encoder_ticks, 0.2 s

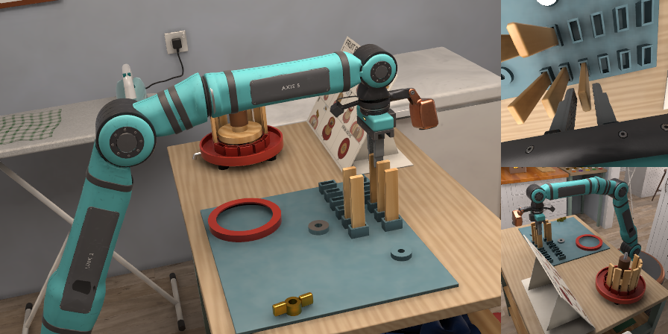R joints -6 20 70 0 90 1, 853 88 144, 0 0 -100, -10 100 0, 24. Base. Camera 486 -1265 820, 5 90 -43, 99 -11 -11
1976,2274,2841,2047,3074,2057,24,0,0,2048

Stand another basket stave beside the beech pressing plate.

1975,2274,2851,2047,3065,2057,0,0,0,2048
